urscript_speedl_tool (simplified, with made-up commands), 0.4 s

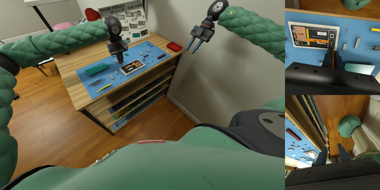R 306 349 574, -40 86 -31, 62 0 -79, 34. L -152 422 562, 0 100 0, -86 0 -51, 12. Base. Camera 507, 0 83 55, 100 0 0

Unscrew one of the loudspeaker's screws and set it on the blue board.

right: speedl(in_tool([0.000, 0.000, 0.000, 0.00, 0.00, 0.00]), a=5)
right: rq_move(175)
left: speedl(in_tool([0.002, 0.000, 0.000, 0.01, -0.01, -2.07]), a=5)
left: rq_move(254)
set_base([0.000, 0.000, 0.000])
